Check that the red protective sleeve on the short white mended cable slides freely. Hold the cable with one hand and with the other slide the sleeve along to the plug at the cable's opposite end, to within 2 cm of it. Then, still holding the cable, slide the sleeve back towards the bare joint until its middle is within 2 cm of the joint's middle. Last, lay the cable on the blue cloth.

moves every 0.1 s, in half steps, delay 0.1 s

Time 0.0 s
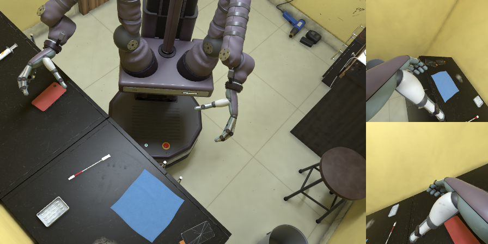C560 R417777428527548417406494466114t515476637i521609641m504609641r487610636l472611618e482696523 L565764397426551457440479578114t515524637i521391641m504391641r487390636l472389618e589696526

hold
Rm500498500
R502498500i498500500m500476498r500488501l500497502
Ri496500500m501443479r501451491l498472508
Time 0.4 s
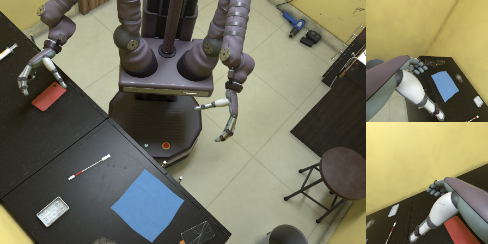C560 R417777428527548417406494466114t515476637i521609641m504602640r487607636l472610619e482696523 L565764397426551457440479578114t515524637i521391641m504391641r487390636l472389618e589696526

Ri495500500m502434452r502429464l501433494
Ri496500500m502456447r504441438l505425459
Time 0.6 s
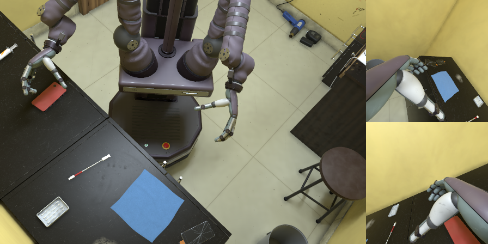C560 R417777428527548417406494466097t515476637i518609641m505565629r488575632l471592625e482696523 L565764397426551457440479578114t515524637i521391641m504391641r487390636l472389618e589696526

Rm502483464r502472451l506455439
Rr502494477
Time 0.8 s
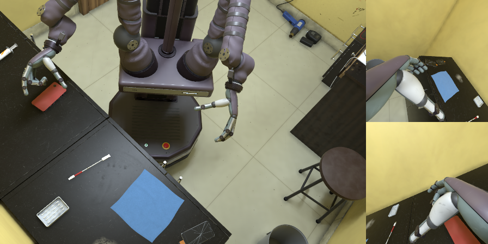C560 R417777428527548417406494466083t515475637i515609641m506537589r490533587l475532596e482696523 L565764397426551457440479578114t515524637i521391641m504391641r487390636l472389618e589696526

R500500500m500499495r501499492l501503482
Rr500501494l501501495
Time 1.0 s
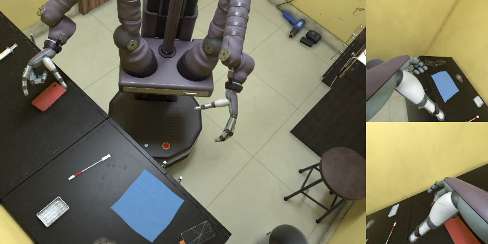C560 R417777428527548417406494466082t515475637i515609641m507535582r492531575l477531565e482696523 L565764397426551457440479578114t515524637i521391641m504391641r487390636l472389618e589696526

Lm500502500
Li498500500m500520499r500512501l500503502
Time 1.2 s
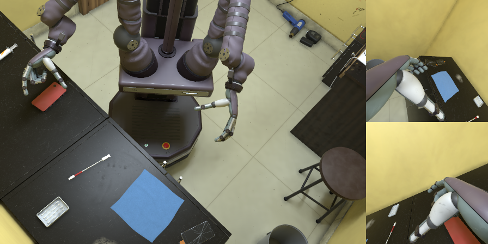C560 R417777428527548417406494466082t515475637i515609641m506535580r491532571l477531564e482696523 L565764397426551457440479578114t515524637i521391641m504391641r487390636l472389618e589696526

Li496500500m500553482r501549491l498528508
Li495500500m502565459r502571464l501567494
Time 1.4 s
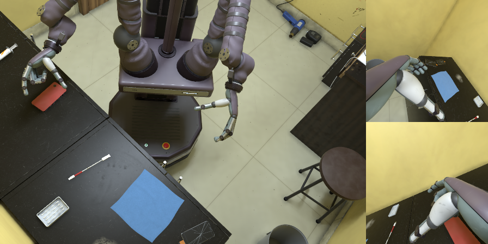C560 R417777428527548417406494466082t515475637i515609641m506535580r491532571l477531563e482696523 L565764397426551457440479578112t515524637i520391641m504404640r487398637l472391620e589696526

Li496500500m503548444r504559438l505575459
Lr502528451l507545439
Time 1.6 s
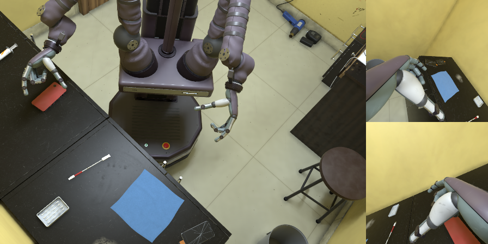C560 R417777428527548417406494466082t515475637i515609641m506535580r491532570l477531563e482696523 L565764397426551457440479577084t515525637i516391641m506460600r490463599l473458610e589696526

Lr502505473l503511454
Lm500501495r500500491l502499484
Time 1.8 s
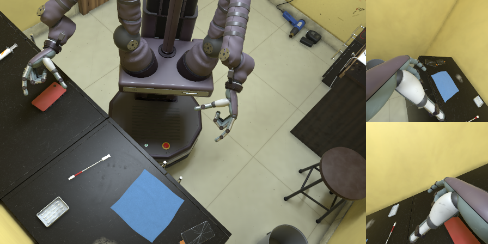C560 R417777428527548417406494466082t515475637i515609641m506535580r491532570l477531563e482696523 L565764397426551457440479577082t515525637i515391641m507464582r491468575l477470568e589696526

Ll501499495
hold
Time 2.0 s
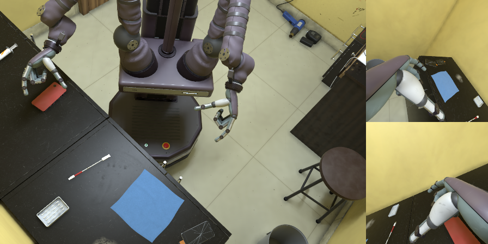C560 R417777428527548417406494466082t515475637i515609641m506535580r491532570l477531563e482696523 L565764397426551457440479577082t515525637i515391641m507465581r491468572l477470566e589696526

Lr500500499e482498499
Le468498496
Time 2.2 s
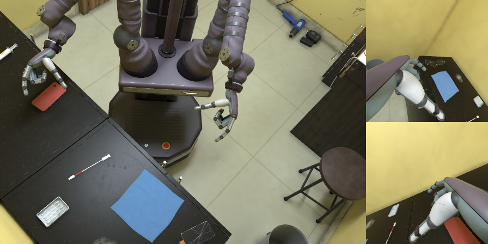C560 R417777428527548417406494466082t515475637i515609641m506535580r491532570l477531563e482696523 L565764397426551457440479577082t515525637i515391641m507465580r491468571l478469563e588696526

Le456498495
Le448498492
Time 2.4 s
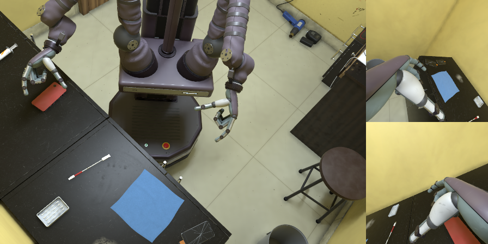C560 R417777428527548417406494466082t515475637i515609641m506535580r491532570l477531563e482696523 L565764397426551457440479577082t515525637i515391641m507465580r491468570l478469563e585696525

Le443498490
L502498500e435500489
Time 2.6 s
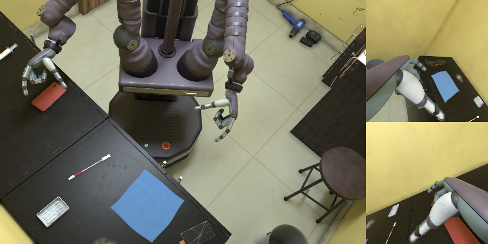C560 R417777428527548417406494466082t515475637i515609641m506535580r491532570l477531563e482696523 L565764397426551457440479577082t515525637i515391641m507465580r491468570l478469563e583696525

Le427502487
Le417506482
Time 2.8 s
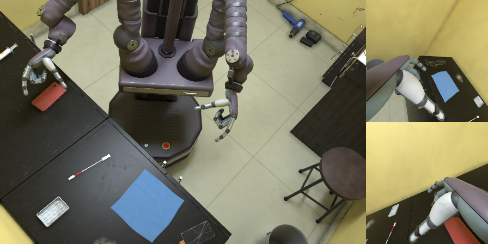C560 R417777428527548417406494466082t515475637i515609641m506535580r491532570l477531563e482696523 L565764397426551456440479577082t515525637i515391641m507465580r491468570l478469563e575696524

Le407510477
Le400516473
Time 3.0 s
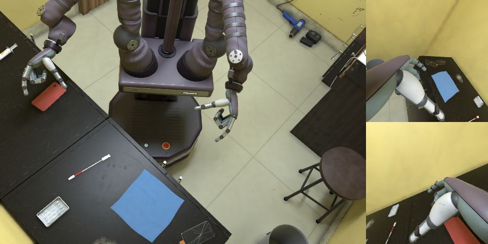C560 R417777428527548417406494466082t515475637i515609641m506535580r491532570l477531563e482696523 L565764398426551457440479577082t515525637i515391641m507465580r491468570l478469563e568697522

Le410518472
Re490506521
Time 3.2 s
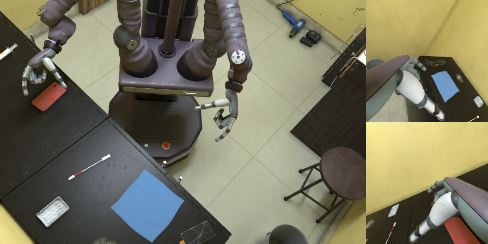C560 R417777428527548417406494466082t515475637i515609641m506535580r491532570l477531563e482696523 L565764397426552457440479577082t515525637i515391641m507465580r491468570l478469563e560698520

Re483510539
Re476514550
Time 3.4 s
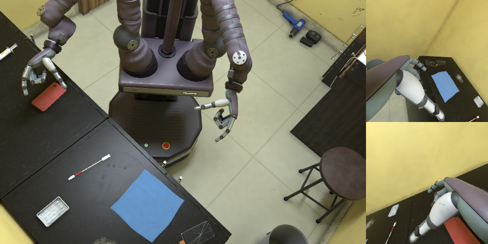C560 R417777428527548417406494466082t515475637i515609641m506535580r491532570l477531563e481697525 L565764397426552457440479577082t515525637i515391641m507465580r491468570l478469563e557699519

Re474516552
Re472516552
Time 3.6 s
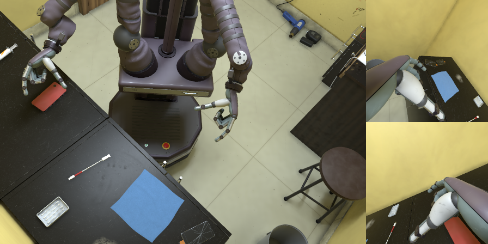C560 R417777428527548417406494466082t515475637i515609641m506535580r491532570l477531563e480697527 L565764397426551457440479578082t515525637i515391641m507465580r491468570l478469563e557699519

Re472518552
Re472522554
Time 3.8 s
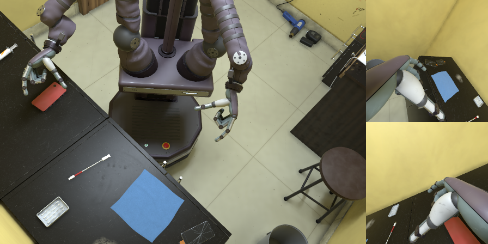C560 R417777428527548417406494466082t515475637i515609641m506535580r491532570l477531563e477699531 L565764397426551457440479578082t515525637i515391641m507465580r491468570l478469563e557699519

Re470524554
Re468528554
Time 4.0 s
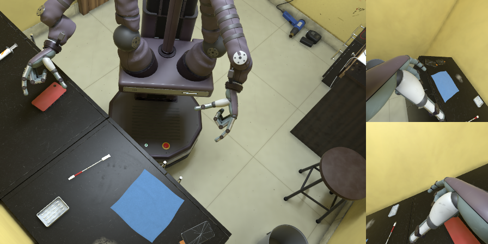C560 R417777428527548417406494466082t515475637i515609641m506535580r491532570l477531563e474701538 L565764397426551457440479578082t515525637i515391641m507465580r491468570l478469563e557699519

Re468530556
Re466532556
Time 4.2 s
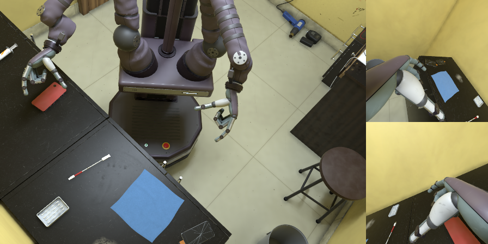C560 R417777428527548417406494466082t515475637i515609641m506535580r491532570l477531563e471703542 L565764397426551457440479578082t515525637i515391641m507465580r491468570l478469563e557699519

Re464534554
Re464536552
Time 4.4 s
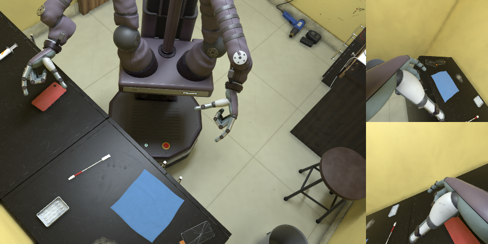C560 R417777428527548417406494466082t515475637i515609641m506535580r491532570l477531563e469706546 L565764397426551457440479578082t515525637i515391641m507465580r491468570l478469563e557699519

R504500496502504500500t500509502i500489500e458546559 L498502498498502500500t500491502i500511500
R519506487506510498500t500511502i500488500e439566570 L495504492496506496500t500489502i500512500
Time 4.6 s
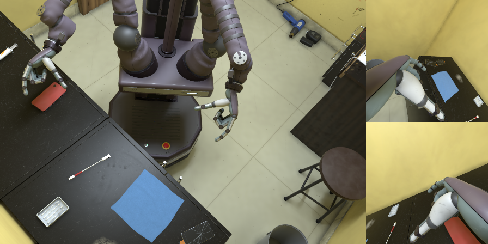C560 R417777428527549417406494467079t515477638i515607641m506535580r491532570l477531563e466709551 L565764397426551457440479578079t515523638i515393641m507465580r491468570l478469563e557699519

R536508474510518497500t500515502i500488500e417580568 L487510481493510491500t500485502i500512500
R553510460512528495500t500511501i500488500e407566536 L482514471489516487500t500489501i500512500
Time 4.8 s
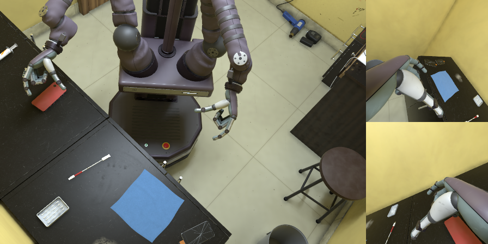C560 R419778427524550417405496470066t515486639i515597641m506535580r491532570l477531563e460715557 L564764396426552458442482579065t515514639i515403641m507465580r491468570l478469563e559698518

R564510450516536495500i500488500e417524480 L477520462487520485500i500512500
R570512445519540493500i500488495e437478425 L473524456485524483500i500512495e574482451
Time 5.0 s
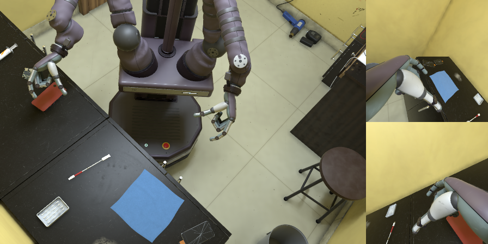C560 R423780423518553417402500478053t515494642i515589641m506535580r491532570l477531563e453719558 L562766394426554460446487583053t515506642i515411641m507465580r491468570l478469563e564697515

R574512443519542493500t500504498i500488488 L469524454483526481500t500495498i500512488e582484446
R576514441521544493500t500508496i500488483 L467526452483526481500t500492496i500512483e588490440
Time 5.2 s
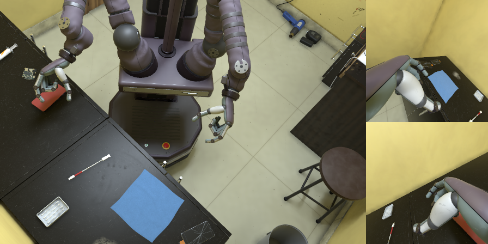C560 R428781419510558419401503489049t515494640i515580635m506535580r491532570l477531563e448716550 L559768390426556463451493587048t515506640i515420635m507465580r491468570l478469563e570695511

R578516441521544493500t500510491i500489488 L467524452483526481500t500489491i500511488e591494438
R578518441521544493500t500511485i500491494 L467522454481526481500t500489485i500509494e571500435
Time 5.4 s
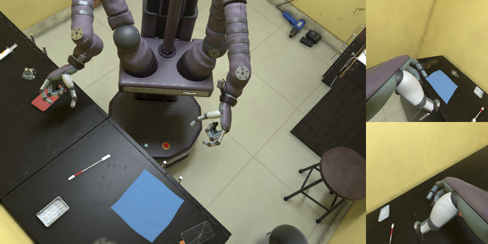C560 R434782414502562422400505502037t515502636i515572624m506535580r491532570l477531563e448709538 L556771386426559466458499591037t515498636i515428624m507465580r491468570l478469563e577694506

R578518441521542493500t500510486i500497499 L467520454481526481500t500491486i500503499e539504433
R578520439521542493500t499511492 L467522456481528481500t499490492
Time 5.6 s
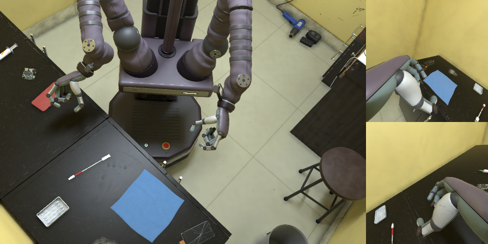C560 R438784411495565424401506511030t516507628i515569623m506535580r491532570l477531563e448707531 L554772384427560468463504593029t516492628i515431623m507465580r491468570l478469563e580694503

R578520439521542491500t500505501i501495498m500500498r500500498l500501499 L465522453481528479500t500496501i501505498m500500498r500500499l500499499
R578520439521542491500t500499500i500498500m500500499r500500499 L467524454481528479500t500501500i500502500m500500499r501500500l500499500
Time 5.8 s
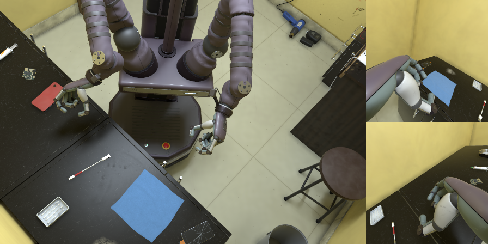C560 R444785406488570429403507523024t515513623i515569623m506535580r491532570l477531563e450702516 L552774380428563470471511595024t515487623i515431623m507465580r491468570l478469563e581695498

R577518439521542491500t500501498 L465524453481526481500t500499498m500500501
R577518439521542491500t500501497m500500501r500500501 L465524455481526481500m500500501
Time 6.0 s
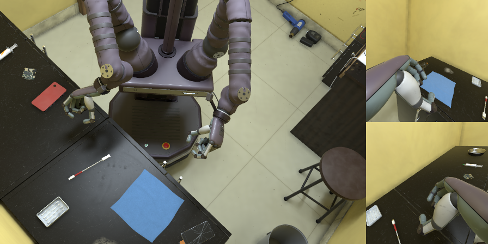C560 R451788400480575437408507538023t515513624i515566622m506535579r491532569l477532562e456700496 L548777375430566473481519596023t515488624i515434622m507465579r492468570l478468563e577697489

R577518439521542491500t500502498l500499501 L465524455483526481500t500498498l500501500
R577520439521542491500t500503499i500498499l500499500 L465524455483528481500t500496499i500503499r499500500
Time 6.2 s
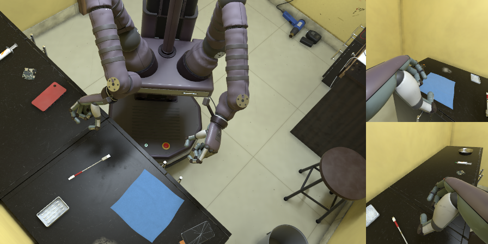C560 R457789395475579444413507549021t515514622i515567623m506535580r491532570l477532562e461700484 L546779371432569475489524596021t515485622i515433623m507465580r492468570l478468563e573698484

R575520439521540491500t500510498i501491496m500500497r500500497l500500498 L465526455483528481500t501489498i502510496m500500496r499499497l500500497
R575520439521540491500t500502500i500498500m501500500r501500500l501500500 L465526455481528481500t500498500i500502500m500500499r499500500l500500499
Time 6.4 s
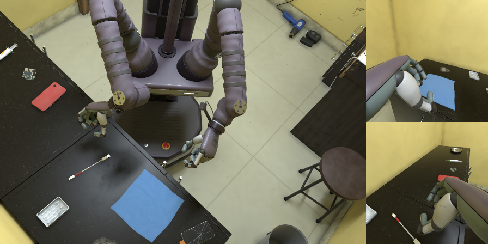C560 R462791391471583452419506559016t515518621i516564621m506535579r491532569l477532562e466703473 L543781368434572477498529596015t515481621i516437621m507465579r491468569l478469562e569701478

R573524439519540491500i499503501m500500501r500500501l500500501 L465526455481526481500i499496501m500500501r500500501l500500501e444540438
R571536439519540491500m500500502 L465524457481526481500e440544440
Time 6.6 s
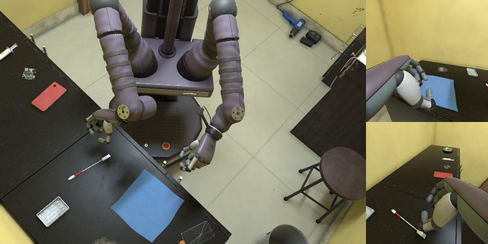C560 R467793387468585458425504566014t515520621i516562621m507535579r492532569l478532562e468704468 L541783365436574478505533594013t515480621i516438621m507465578r491468569l478468561e567702476

R556554444517536493500 L465524459483526481500l500500501
R531580456512526495500 L467522462485526481500
